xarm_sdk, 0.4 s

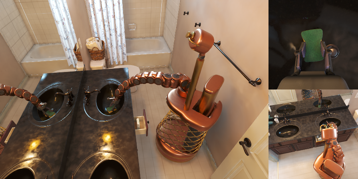R 636 492 94, 19 48 -86, 93 -37 0, 44. Camera -331 1222 1445, 48 -56 -67, -77 -64 -2
arm.set_servo_cartesian([635.9, 491.6, 93.7, 180.0, -30.9, 68.1])
arm.set_gripper_position(393)

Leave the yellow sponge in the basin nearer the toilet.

arm.set_servo_cartesian([635.9, 491.9, 92.4, 179.9, -30.9, 68.1])
arm.set_gripper_position(748)
